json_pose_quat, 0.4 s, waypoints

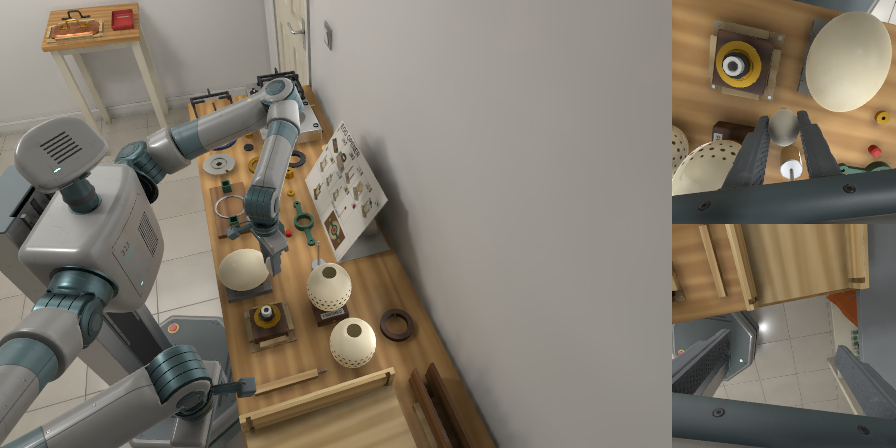R 409 -429 324, 0 0 -100, 0 -100 0, 128. L 445 39 186, 0 1 -100, -63 78 1, 34. Base. Camera 619 -641 1166, 0 65 -76, 100 2 2
{"right": {"position": [0.409, -0.429, 0.324], "rotation": [0.001, -1.000, 0.000, 0.001], "gripper": 0.128}, "left": {"position": [0.445, 0.039, 0.186], "rotation": [0.003, -0.334, 0.943, 0.004], "gripper": 0.034}, "base": [0.000, 0.000, 0.000]}

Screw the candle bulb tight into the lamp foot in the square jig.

{"left": {"position": [0.433, -0.052, 0.169], "rotation": [0.001, -0.365, 0.931, 0.001], "gripper": 0.030}}
